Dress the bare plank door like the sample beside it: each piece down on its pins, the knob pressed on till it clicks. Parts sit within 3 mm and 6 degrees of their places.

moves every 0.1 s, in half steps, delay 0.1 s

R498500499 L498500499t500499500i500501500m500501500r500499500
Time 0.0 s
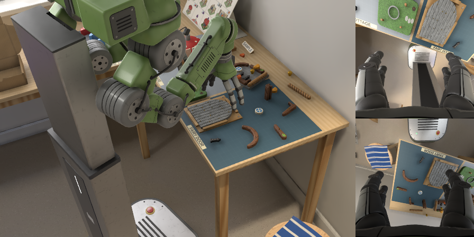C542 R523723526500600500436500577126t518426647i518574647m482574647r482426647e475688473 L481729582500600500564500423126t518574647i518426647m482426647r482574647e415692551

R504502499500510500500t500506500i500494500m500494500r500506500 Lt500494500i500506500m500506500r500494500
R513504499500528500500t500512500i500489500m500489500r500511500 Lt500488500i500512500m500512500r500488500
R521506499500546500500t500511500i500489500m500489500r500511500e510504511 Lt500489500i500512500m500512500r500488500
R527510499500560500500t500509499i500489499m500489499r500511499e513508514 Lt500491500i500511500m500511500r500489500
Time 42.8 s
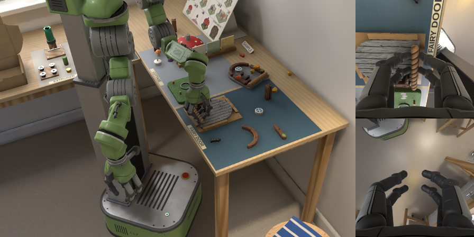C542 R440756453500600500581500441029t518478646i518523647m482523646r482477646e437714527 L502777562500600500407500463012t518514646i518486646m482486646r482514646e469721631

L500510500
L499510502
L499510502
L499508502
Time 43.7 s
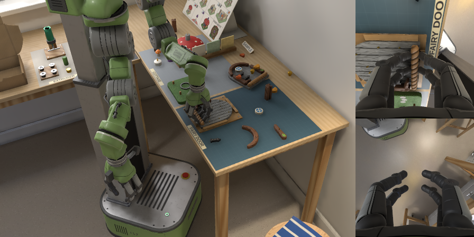C542 R440756453500600500581500441029t518478646i518523647m482523646r482477646e437714527 L503779562500600500407500463013t518514647i518486646m482485646r482514646e469722631

Lt500501500i500499500m500499500r500501500
L499498502t500502499i500498499m500498499r500502499
Lt500503500i500498500m500498500r500502500
L500498500t500507500i500493500m500493500r500507500
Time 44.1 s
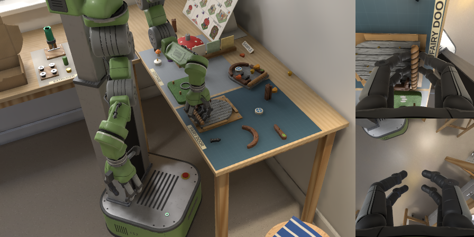C542 R440756453500600500581500441029t518478646i518523647m482523646r482477646e437714527 L503779562500600500407500463016t518516647i518484646m482484646r482516646e469722631

L500494500
L500484500t500505500
L502474501
L522468493500496500500
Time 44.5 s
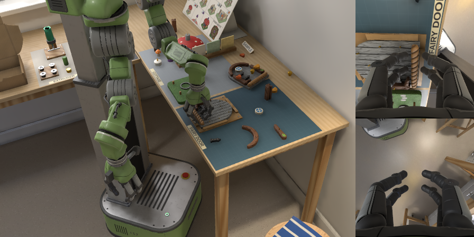C542 R440756453500600500581500441029t518478646i518523647m482523646r482477646e437714527 L503777562500600500407500463030t518523647i518477646m482477646r482522646e469721631

L550470484500494500500
L573480474500492500500
L587492469500488500500
L591498468501488498500
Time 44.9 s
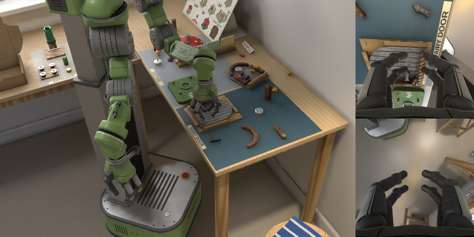C542 R440756453500600500581500441029t518478646i518523647m482523646r482477646e437714527 L514772558499600500409499458031t518524647i518477647m482477646r482523646e474720620

L591502468501488498500
L591506468501488498500
L591510468501488498500
L591512468499490498500
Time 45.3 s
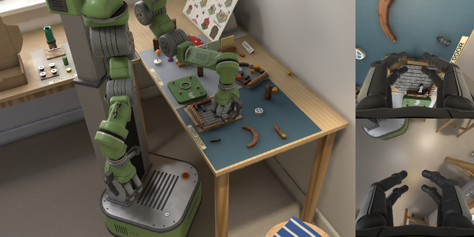C542 R440756453500600500581500441029t518478646i518523647m482523646r482477646e437714527 L532772552499600501413500451031t518524647i518477647m482477646r482523646e483720610

L589514469498490499500
L573514476499490498500
L552514483499492498500
L525510492
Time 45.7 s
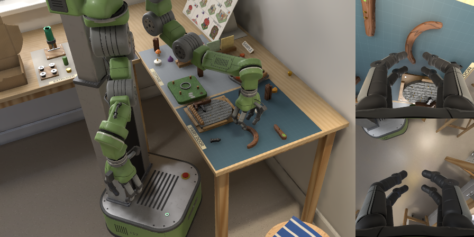C542 R440756453500600500581500441029t518478646i518523647m482523646r482477646e437714527 L551775545499600501417500444031t518524647i518477647m482477646r482523646e496718599

L506502500
hold
hold
hold
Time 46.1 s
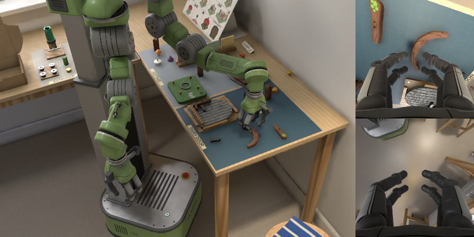C542 R440756453500600500581500441029t518478646i518523647m482523646r482477646e437714527 L554777544499600500418500443031t518524647i518477647m482477646r482523646e499718597

hold
L499500502
L499500502
hold
L499500502
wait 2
L500520500
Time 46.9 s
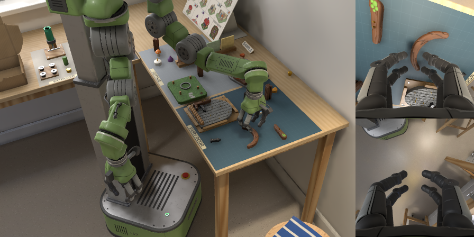C542 R440756453500600500581500441029t518478646i518523647m482523646r482477646e437714527 L554777544500600500418500443031t518524647i518477647m482477646r482523646e499719597

L500540500
L500538500
L499520502
L498508501
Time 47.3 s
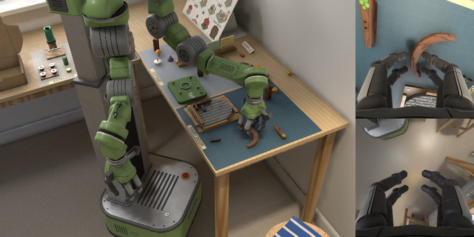C542 R440756453500600500581500441029t518478646i518523647m482523646r482477646e437714527 L554784544500600501418500443031t518524647i518477646m482477646r482523646e499721597

hold
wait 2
Lt500498500i500502500m500502500r500498500
Lt500492500i500508500m500507500r500493500
Lt500499500i500502500m500501500r500499500
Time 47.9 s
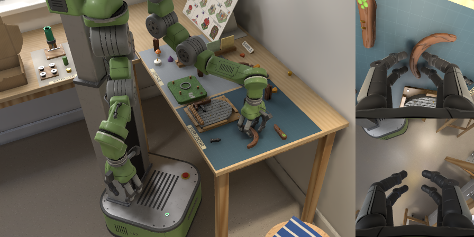C542 R440756453500600500581500441029t518478646i518523647m482523646r482477646e437714527 L554784544500600500418500443030t518523647i518477646m482478646r482522646e499721597

Lt500495498i500507498m500506498r500494498
L499502504t500492497i500512496m500511496r500488496
Lt500490497i500513496m500514496r500486496
L499498504m500510497r500490497
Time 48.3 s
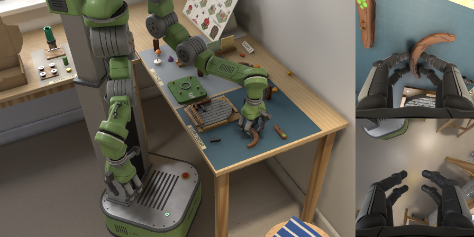C542 R440756453500600500581500441029t518478646i518523647m482523646r482477646e437714527 L554784544500600500418500443018t518517645i518484645m482485644r482515645e499721597

L499488504m500508498
L497474505
L489462520500496500500
L477458540500492500500
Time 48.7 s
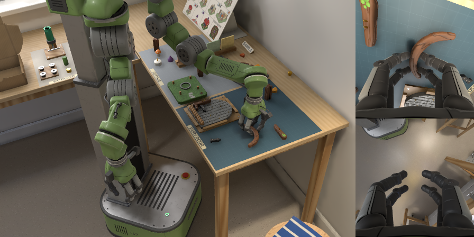C542 R440756453500600500581500441029t518478646i518523647m482523646r482477646e437714527 L554782544500600500418500443017t518516645i518484645m482485645r482514645e499720597

L466464559500486500500
L455470575500482500500
L452478582500482500500
L452484582502482501500
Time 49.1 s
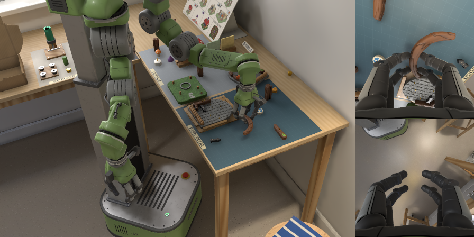C542 R440756453500600500581500441029t518478646i518523647m482523646r482477646e437714527 L546773558501600499425500434017t518516645i518484645m482485645r482514645e486720610

L453492583501482502500
L453496583501482502500
L451502584502482501500
L452508580502482501500
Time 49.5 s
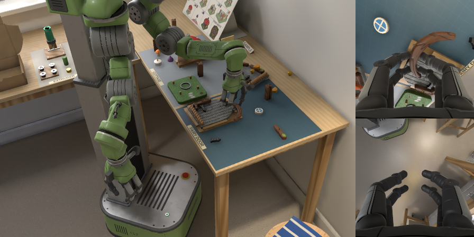C542 R440756453500600500581500441029t518478646i518523647m482523646r482477646e437714527 L538772573500600499433500426017t518516645i518484645m482485645r482514645e476720619

L462518565502484501500
L474526543501490502500
L488518522
L497506505502498501500
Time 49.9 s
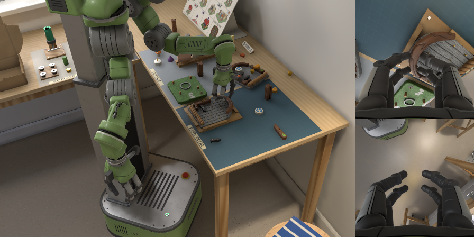C542 R440756453500600500581500441029t518478646i518523647m482523646r482477646e437714527 L529776587500600500441500419017t518516645i518484645m482485645r482514645e464721627

L500500500
L500500500500500500500
hold
L499500502
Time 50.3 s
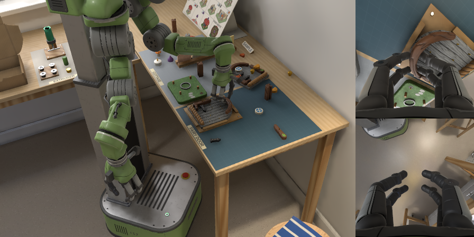C542 R440756453500600500581500441029t518478646i518523647m482523646r482477646e437714527 L529776587500600500442500419017t518516645i518484645m482485645r482514645e464721627

L499504502500504500500
L499508502500508500500m500509497
L499510502500508500500
L499510502
L500510500
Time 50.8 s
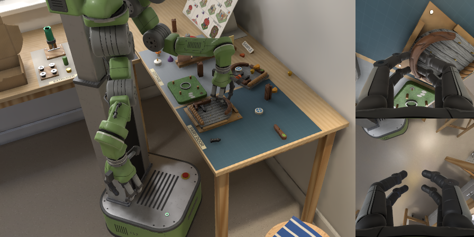C542 R440756453500600500581500441029t518478646i518523647m482523646r482477646e437714527 L529778588500600500438500422017t518516646i518484645m482485645r482515645e464722627

L500510500
L499508502
hold
hold
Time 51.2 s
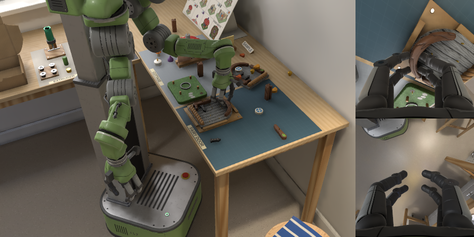C542 R440756453500600500581500441029t518478646i518523647m482523646r482477646e437714527 L529780587500600500438500422017t518516646i518484645m482485645r482515645e464722627

L498498501t500495499i500507498m500506498r500494499
Lt500499500i500502500m500502500r500498500
L500496500t500501500i500499500m500499500r500501500
Lt500501500i500499500m500499500
Lt500502499i500498499m500498499r500502499
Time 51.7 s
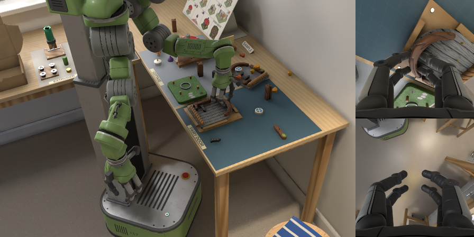C542 R440756453500600500581500441029t518478646i518523647m482523646r482477646e437714527 L529779588500600500438500422019t518518646i518482646m482484646r482516646e464722627

Lt500502500i500498500m500498500r500502500
Lt500507500i500494500m500492500r500508500
L499496502t500509501i500491501m500490501r500511501
L499484502i500491501m500490501
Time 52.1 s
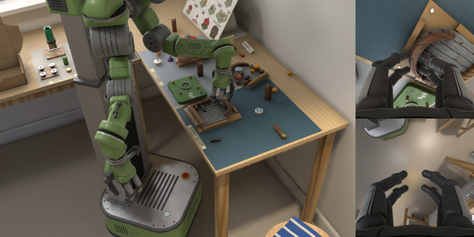C542 R440756453500600500581500441029t518478646i518523647m482523646r482477646e437714527 L529779587500600500438500422028t518522646i518479646m482480645r482520645e464722627

L504472499500496500500r500506501
L525466490500482500500t500502500r500503501
L549466480501468502500
L575478468501452502500
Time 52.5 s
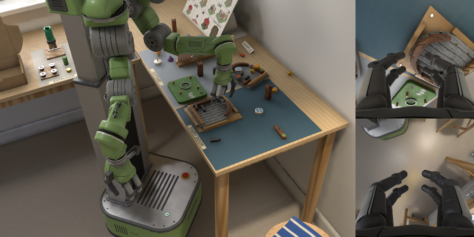C542 R440756453500600500581500441029t518478646i518523647m482523646r482477646e437714527 L533773586499600500445500416041t518528647i518472647m482472646r482528646e470720623

L593496462501438502500r500501500
L599510460501434504500
L595518463501436504500
L574526472499450502500
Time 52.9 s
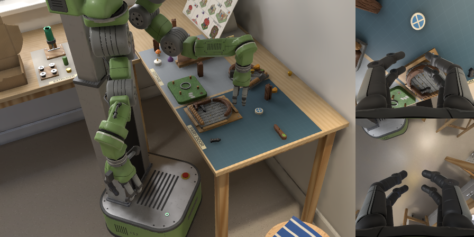C542 R440756453500600500581500441029t518478646i518523647m482523646r482477646e437714527 L550773579496600501481500402041t518529646i518472647m482472646r482529647e485721615

L550528482500466500500
L523518492499482498500
L504506499499494498500
L498500501
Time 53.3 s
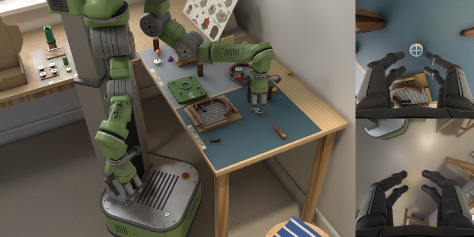C542 R440756453500600500581500441029t518478646i518523647m482523646r482477646e437714527 L562778574494600500509500400041t518529646i518472647m482472646r482529647e497723609

hold
L500504500
L501520498500502500500
L499532496
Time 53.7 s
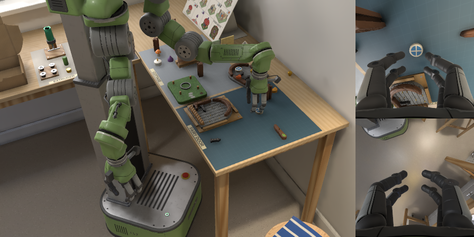C542 R440756453500600500581500441029t518478646i518523647m482523646r482477646e437714527 L562779574495600500508500400041t518529646i518472647m482472646r482529647e497724609

L499530498
L498520499
hold
hold
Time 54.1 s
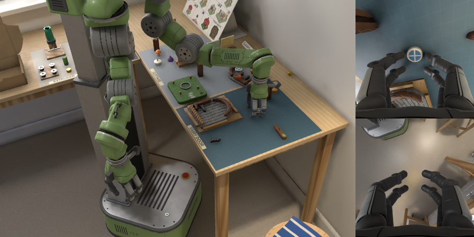C542 R440756453500600500581500441029t518478646i518523647m482523646r482477646e437714527 L562784573495600500508500400041t518528646i518471646m482472646r482529647e497725609

hold
Lt500498500i500502500m500502500r500497500
Lt500496500i500504500m500504500r500495500
hold
Lt500496500m500504500r500495500
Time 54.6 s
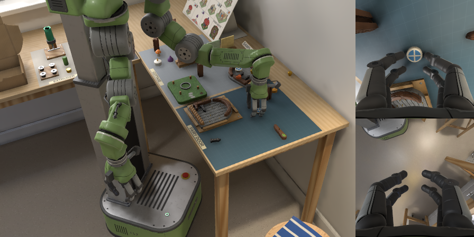C542 R440756453500600500581500441029t518478646i518523647m482523646r482477646e437714527 L562784573495600500508500400039t518527646i518472646m482474646r482526647e497726609

Lt500496500i500504500m500504500r500496500
Lt500496500i500504500
Li500504500
Li500504500
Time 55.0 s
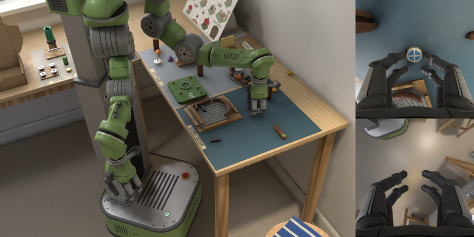C542 R440756453500600500581500441029t518478646i518523647m482523646r482477646e437714527 L562784573495600500508500400032t518523647i518475646m482478646r482522647e497726609

Li500502500m500501500r500497500
Lt500497499i500504499m500504499r500495498
L497502503
L497492503t500496499i500505499m500504499r500496499
L495476503
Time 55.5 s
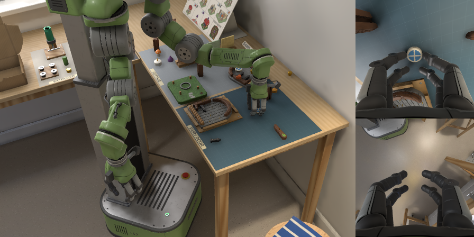C542 R440756453500600500581500441029t518478646i518523647m482523646r482477646e437714527 L562783573495600500508500400031t518523646i518476646m482482645r482517645e497725609

L482456504500498500500
L463446507500494500500
L438452509500490500500
L417464509500486500500
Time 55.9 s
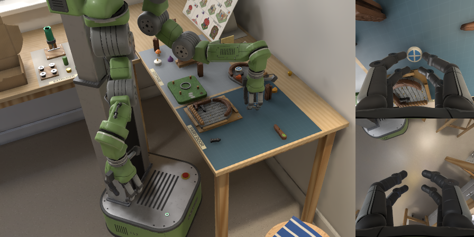C542 R440756453500600500581500441029t518478646i518523647m482523646r482477646e437714527 L557775574495600499511500401031t518522646i518476646m482483645r482516645e494723610

L406478511499484502500
L402488511499482502500
L402502511501482502500
L406512513501484502500
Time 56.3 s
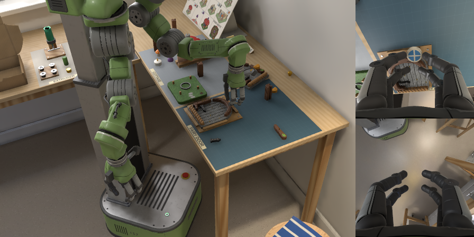C542 R440756453500600500581500441029t518478646i518523647m482523646r482477646e437714527 L534771576496600499524500403030t518522646i518476646m482483645r482516645e475724620

L427524510499488502500
L453530506499492502500
L476520504
hold
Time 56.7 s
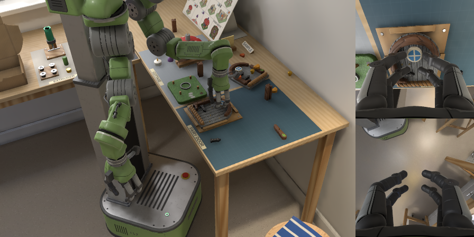C542 R440756453500600500581500441029t518478646i518523647m482523646r482477646e437714527 L523775578495600498531500405030t518522646i518476646m482483645r482516645e468726626

hold
L500500500
L500502500
L500506500
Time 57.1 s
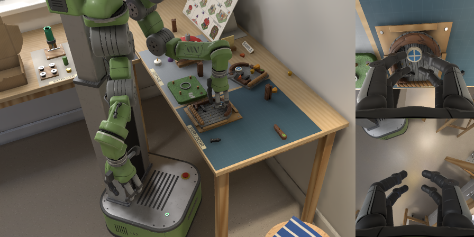C542 R440756453500600500581500441029t518478646i518523647m482523646r482477646e437714527 L523776578495600498531500405030t518522646i518476646m482483645r482516645e467727626

L500508500
L499510502
L499512502
L500512500
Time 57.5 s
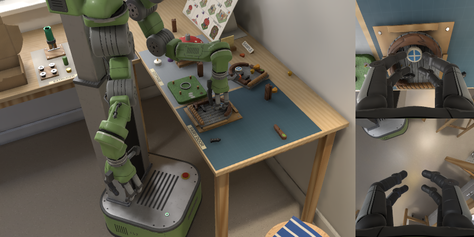C542 R440756453500600500581500441029t518478646i518523647m482523646r482477646e437714527 L523778578495600498530500405030t518522646i518476646m482483645r482516645e467728626

L500510500
L499508502
hold
hold
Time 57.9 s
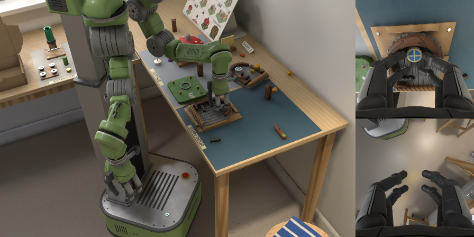C542 R440756453500600500581500441029t518478646i518523647m482523646r482477646e437714527 L523779577495600498530500405030t518522646i518476646m482483644r482516645e467728626

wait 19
Li500505499m500499501
L498502501t500498500i500503500
L498498501t500499500i500501500m500501500
L499496502t500501500i500499500m500499500r500501500
Lt500502500i500498500m500498500r500502500
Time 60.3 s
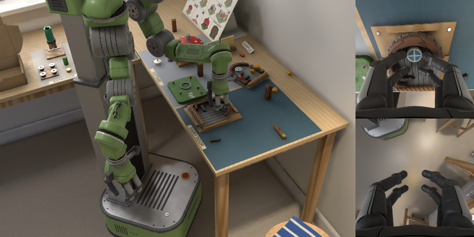C542 R440756453500600500581500441029t518478646i518523647m482523646r482477646e437714527 L523779577495600498530500405031t518523647i518475647m482483645r482516645e467728626

Lt500503500i500497500m500497500r500503500
Lm500497500r500504500
Li500499500m500495501r500508501
L500498500t500501500m500495501
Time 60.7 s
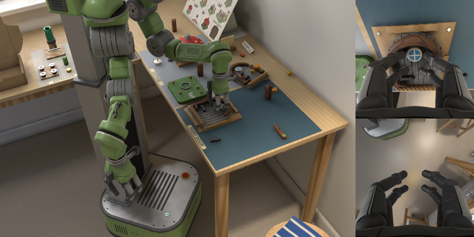C542 R440756453500600500581500441029t518478646i518523647m482523646r482477646e437714527 L523779578495600498530500405037t518526647i518473647m482480645r482519645e467728626

L500490500
L500478500i500501500m500497501
L500472494500488500500m500497501r500502500
L498470483500464500500
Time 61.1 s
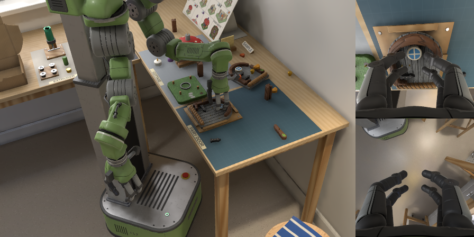C542 R440756453500600500581500441029t518478646i518523647m482523646r482477646e437714527 L523776577495600498532500405037t518526647i518473647m482476646r482525646e468727626

L497474470500440500500
L498484462499426502500
L498492460499418502500
L498496460500416500500
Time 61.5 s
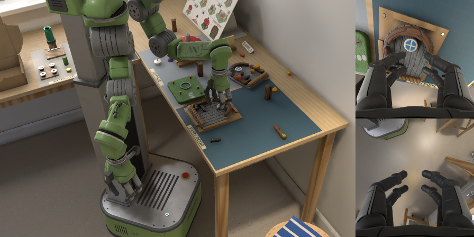C542 R440756453500600500581500441029t518478646i518523647m482523646r482477646e437714527 L523771571496600496565500424037t518526647i518474647m482474646r482526646e470728624

L499496458498416499500
L498498460498416501500
L498500460498416501500
L499502458498416499500
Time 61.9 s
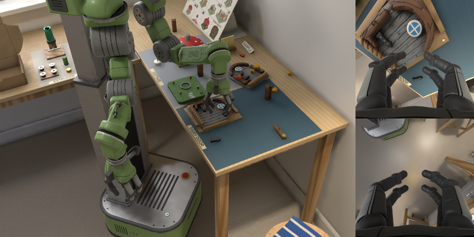C542 R440756453500600500581500441029t518478646i518523647m482523646r482477646e437714527 L522771561499600494599500485037t518526647i518474647m482474646r482526646e475733619

L499502458498416499500
L496502460498416499500
L496504460498416499500
L499506458498416499500
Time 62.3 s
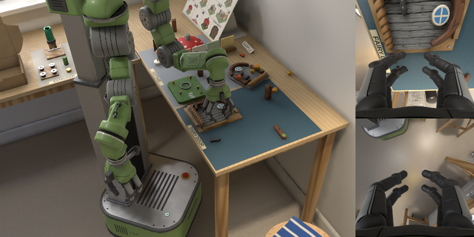C542 R440756453500600500581500441029t518478646i518523647m482523646r482477646e437714527 L522772552504600494589500546037t518526647i518474647m482474646r482526646e479737614

L499506458498416499500
L498508460498416499500
L498510460498416499500
L498512460498416499500
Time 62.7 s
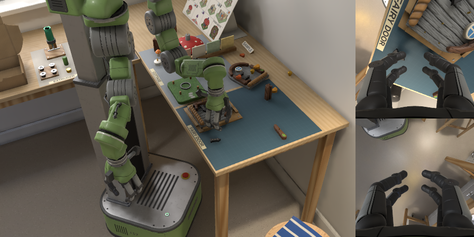C542 R440756453500600500581500441029t518478646i518523647m482523646r482477646e437714527 L522773544507600496552500586037t518526647i518474647m482474646r482526646e481739608

L497514464498424499500
L497516472500440500500
L498514483500462500500
L500506494498484499500
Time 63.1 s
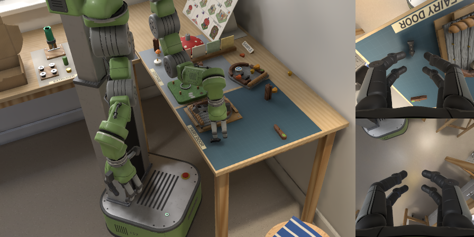C542 R440756453500600500581500441029t518478646i518523647m482523646r482477646e437714527 L522777535509600501496499600037t518526647i518474647m482474646r482526646e484739600

L499500502498496499500
hold
hold
hold
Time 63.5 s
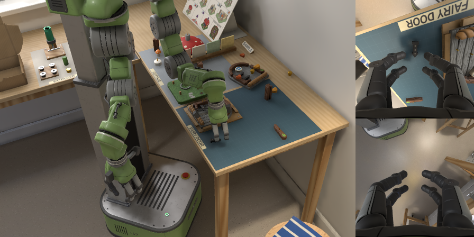C542 R440756453500600500581500441029t518478646i518523647m482523646r482477646e437714527 L522777535509600501492500600037t518526647i518474647m482474646r482526646e484739600

L499518502t500497500i500503500m500503500r500498500
L499536502500502500500t500495500i500505500m500505500r500496500
L501532502t500495500
L499520502t500495500i500505500m500505500r500496500
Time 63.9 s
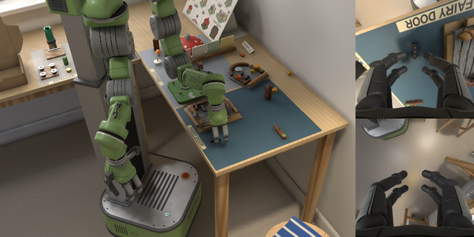C542 R440756453500600500581500441029t518478646i518523647m482523646r482477646e437714527 L522781535509600501492500600032t518524647i518476647m482476646r482525646e484740601

L499508502t500495500i500505500m500505500r500496500
Li500504500r500496500
Lr500496500
Lt500496499i500504499m500504499r500497499
